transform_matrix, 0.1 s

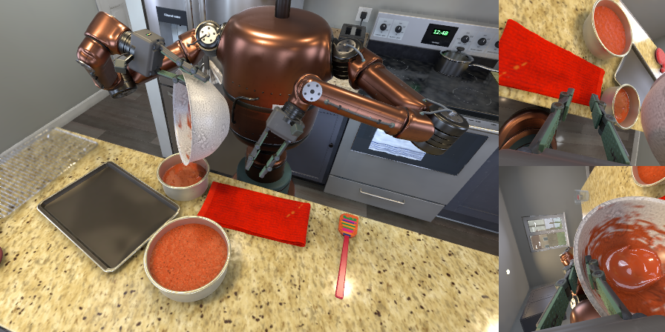R 444 -116 380, 7 95 -29, 12 -29 -95, 18. L 447 54 136, 43 -36 -83, 2 -91 41, 37. Camera 1029 175 712, -70 -18 -70, -28 96 4
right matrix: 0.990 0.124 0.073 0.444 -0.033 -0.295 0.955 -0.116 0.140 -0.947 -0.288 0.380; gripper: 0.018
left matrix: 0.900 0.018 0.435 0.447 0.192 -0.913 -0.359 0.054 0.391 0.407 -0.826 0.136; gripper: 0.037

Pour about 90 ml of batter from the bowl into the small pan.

right matrix: 0.965 0.229 0.132 0.427 -0.016 -0.447 0.894 -0.091 0.263 -0.865 -0.428 0.368; gripper: 0.000
left matrix: 0.900 0.018 0.435 0.447 0.192 -0.913 -0.360 0.054 0.391 0.407 -0.825 0.136
